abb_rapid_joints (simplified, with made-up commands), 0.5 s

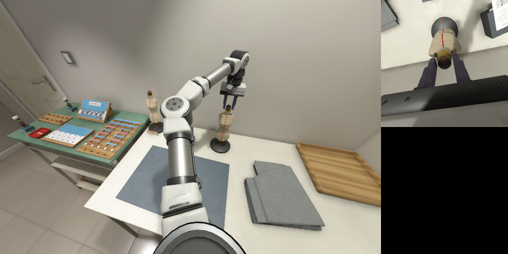R joints -23 105 81 61 81 105 145, 859 -95 307, 0 0 -100, 9 100 0, 32. Torso joints 655. Base. Head 9 40. Camera 254 13 656, 75 12 -65, 15 -99 0
MoveAbsJ [-23.1,104.6,80.7,61.4,81.2,104.8,144.7], v10, fine, tool0;
g_MoveTo 31.8;
Set_torso [655.4];
Set_base [0.0,0.0,0.0];
Set_head [8.9,40.2];

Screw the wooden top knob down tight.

MoveAbsJ [-23.2,106.2,83.1,61.2,78.8,103.5,87.8], v20, fine, tool0;
Set_base [-0.1,0.2,0.0];
